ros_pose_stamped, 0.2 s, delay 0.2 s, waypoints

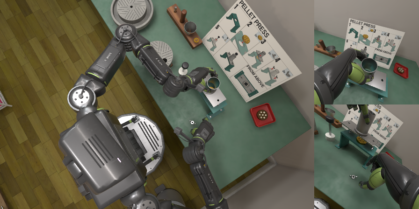R 404 -93 106, 6 18 -98, 97 20 10, 40, tips 15 9 124, 15 84 126, 6 43 74, -10 40 66, -21 39 59. L 529 35 215, 42 -56 -71, -81 -59 -1, 48, tips 15 -16 124, 23 -79 125, 5 -79 125, -11 -43 56, -22 -42 51. Base. Camera 212 -32 1106, 7 12 -99, 86 -52 0
right_pose: {position: {x: 0.4037, y: -0.0931, z: 0.1058}, orientation: {x: -0.624, y: -0.775, z: -0.092, w: 0.033}}
right_gripper: {position: 0.0397}
right_thumb: {thumb_x: 0.0147, thumb_y: 0.0092, thumb_z: 0.1244}
right_index: {index_x: 0.0146, index_y: 0.0845, index_z: 0.1257}
right_middle: {middle_x: 0.0062, middle_y: 0.0434, middle_z: 0.0738}
right_ring: {ring_x: -0.0096, ring_y: 0.0399, ring_z: 0.0662}
right_little: {little_x: -0.0212, little_y: 0.0391, little_z: 0.0594}
left_pose: {position: {x: 0.5294, y: 0.0352, z: 0.2149}, orientation: {x: 0.825, y: -0.419, z: 0.341, w: 0.167}}
left_gripper: {position: 0.0478}
left_thumb: {thumb_x: 0.0146, thumb_y: -0.0164, thumb_z: 0.1244}
left_index: {index_x: 0.0235, index_y: -0.0793, index_z: 0.1255}
left_middle: {middle_x: 0.0054, middle_y: -0.0791, middle_z: 0.1251}
left_ring: {ring_x: -0.0105, ring_y: -0.0430, ring_z: 0.0556}
left_little: {little_x: -0.0221, little_y: -0.0416, little_z: 0.0508}
base: {forward: 0.0000, left: 0.0000, turn_left: 0.000}

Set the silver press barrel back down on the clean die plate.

right_pose: {position: {x: 0.4026, y: -0.0819, z: 0.0672}, orientation: {x: -0.525, y: -0.850, z: -0.026, w: 0.004}}
right_gripper: {position: 0.0401}
right_thumb: {thumb_x: 0.0147, thumb_y: 0.0094, thumb_z: 0.1244}
right_middle: {middle_x: 0.0062, middle_y: 0.0436, middle_z: 0.0733}
right_little: {little_x: -0.0210, little_y: 0.0391, little_z: 0.0601}
left_pose: {position: {x: 0.5288, y: 0.0152, z: 0.2077}, orientation: {x: 0.824, y: -0.419, z: 0.342, w: 0.169}}
left_gripper: {position: 0.0338}
left_thumb: {thumb_x: 0.0204, thumb_y: -0.0503, thumb_z: 0.1143}
left_index: {index_x: 0.0218, index_y: -0.0616, index_z: 0.1225}
left_middle: {middle_x: 0.0056, middle_y: -0.0630, middle_z: 0.1208}
left_ring: {ring_x: -0.0107, ring_y: -0.0433, ring_z: 0.0552}
left_little: {little_x: -0.0214, little_y: -0.0412, little_z: 0.0518}
base: {forward: 0.0002, left: 0.0001, turn_left: 0.001}
